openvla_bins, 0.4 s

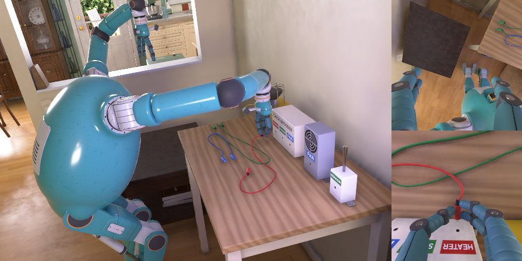R 286 10 1355, 15 90 42, -26 -37 89, 7, tips 0 -11 144, 12 13 146, -12 13 146. L -229 -354 1556, 13 90 42, 49 31 -82, 126, tips 0 75 145, 12 -74 147, -12 -74 147. Base. Camera 665, -13 -90 -42

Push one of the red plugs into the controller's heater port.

136 123 130 128 130 129 0 128 128 128 128 128 128 128 128 128 128 128 128 128 128 128 255 128 128 128 128 128 128 128 128 128 128 128 128
